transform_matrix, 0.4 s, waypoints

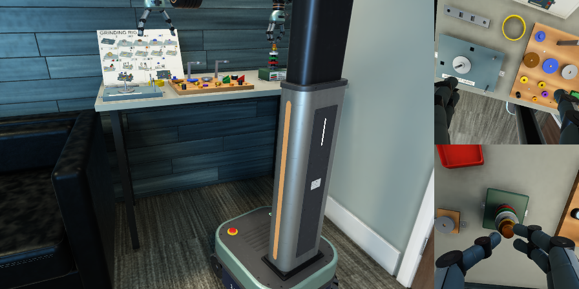R 485 -387 1051, 0 5 -100, 0 100 5, 15, tips 0 -16 144, 12 16 145, -12 16 145. L 564 239 1105, 0 0 -100, 0 -100 0, 126, tips 0 75 145, 12 -74 147, -12 -74 147. Base. Camera -677 708 1124, 78 -49 -39, -53 -85 -1
right matrix: -1.000 -0.004 0.000 0.485 -0.004 0.999 0.054 -0.387 0.000 0.054 -0.999 1.051; gripper: 0.015; thumb: 0.000 -0.016 0.144; index: 0.012 0.016 0.145; middle: -0.012 0.016 0.145
left matrix: 1.000 0.000 0.000 0.564 0.000 -1.000 0.002 0.239 0.000 -0.002 -1.000 1.105; gripper: 0.126; thumb: 0.000 0.075 0.145; index: 0.012 -0.074 0.147; middle: -0.012 -0.074 0.147
base: 0.000 0.000 0.000

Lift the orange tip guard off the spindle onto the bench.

right matrix: -1.000 -0.008 -0.003 0.484 -0.008 0.998 0.055 -0.388 0.002 0.055 -0.998 1.033; gripper: 0.007; thumb: 0.000 -0.014 0.144; index: 0.012 0.015 0.145; middle: -0.012 0.014 0.145
left matrix: 1.000 0.000 0.002 0.562 0.000 -1.000 0.001 0.239 0.002 -0.001 -1.000 1.105
